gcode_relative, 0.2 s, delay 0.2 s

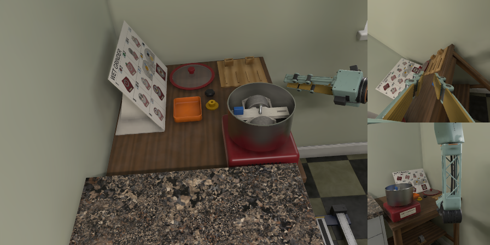R 900 230 78, 59 78 -20, 28 -43 -86, 34. Camera -89 592 850, 72 6 -69, -1 -100 -10

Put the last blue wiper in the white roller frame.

G91 G1 X-1.2 Y-3.7 Z-4.4 A8.2 B5.6 C-6.0 S34.2
